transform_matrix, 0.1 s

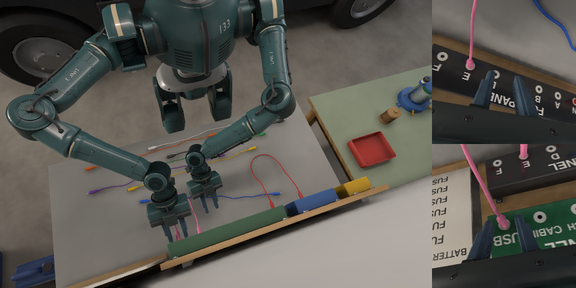R 593 -220 1017, 67 0 -74, 0 100 0, 34. L 532 -95 901, 71 4 -70, -14 99 -9, 29. Base. Camera 639 -160 1760, -36 17 -92, 31 95 5
right matrix: -0.739 -0.001 0.674 0.593 0.001 1.000 0.004 -0.220 -0.674 0.003 -0.739 1.017; gripper: 0.034
left matrix: -0.690 -0.136 0.711 0.532 -0.157 0.987 0.037 -0.095 -0.707 -0.086 -0.702 0.901; gripper: 0.029
base: 0.000 0.000 0.000

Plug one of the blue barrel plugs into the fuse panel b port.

right matrix: -0.739 -0.001 0.674 0.589 0.001 1.000 0.003 -0.221 -0.674 0.003 -0.739 1.021
left matrix: -0.690 -0.136 0.711 0.532 -0.157 0.987 0.037 -0.095 -0.706 -0.086 -0.703 0.901
